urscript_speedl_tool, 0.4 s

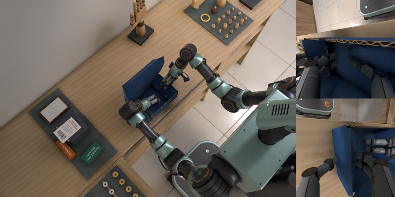R 88 1357 612, -41 83 -38, -60 -56 -57, 37, tips 0 -26 145, 12 28 146, -12 28 146. L 17 1374 520, 49 76 43, -60 65 -47, 29, tips 0 21 142, 12 -25 146, -12 -25 147. Base. Camera 1402, -1 93 37, 100 1 0

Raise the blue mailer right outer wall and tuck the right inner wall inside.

speedl(in_tool([0.002, -0.007, 0.000, 0.00, 0.00, 0.00]), a=5) # right
rq_move(218) # right
set_thumb([0.000, 0.011, 0.000]) # right
set_index([0.000, -0.009, -0.002]) # right
set_middle([0.000, -0.011, -0.001]) # right
speedl(in_tool([0.000, 0.000, 0.000, 0.00, 0.00, 0.00]), a=5) # left
rq_move(115) # left
set_thumb([0.000, 0.000, 0.000]) # left
set_index([0.000, 0.000, 0.000]) # left
set_middle([0.000, 0.000, 0.000]) # left
set_base([0.000, 0.000, 0.000])
